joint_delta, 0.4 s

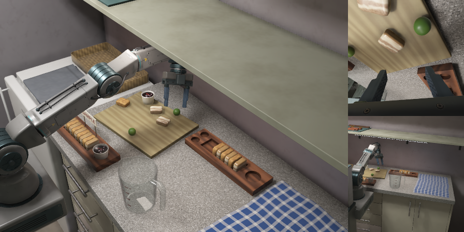R joints -2 68 13 27 -32 111 114, 690 -22 103, -39 -37 -84, 89 -38 -24, 64. Torso joints 538. Base. Camera -56 -1026 979, 48 65 -60, 81 -59 0

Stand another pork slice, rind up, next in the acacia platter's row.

R500517520496570515905500 T502 B500500500
